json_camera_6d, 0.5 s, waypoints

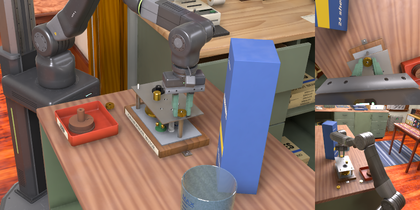R 69 18 1370, -3 85 52, -98 8 -19, 27. Base. Camera 850, 3 -85 -52
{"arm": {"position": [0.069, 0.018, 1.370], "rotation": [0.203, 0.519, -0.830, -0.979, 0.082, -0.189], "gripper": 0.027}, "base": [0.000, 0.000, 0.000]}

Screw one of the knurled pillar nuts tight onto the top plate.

{"arm": {"position": [0.068, 0.017, 1.370], "rotation": [-0.602, 0.401, -0.690, -0.798, -0.336, 0.501], "gripper": 0.000}, "base": [0.000, 0.000, 0.000]}
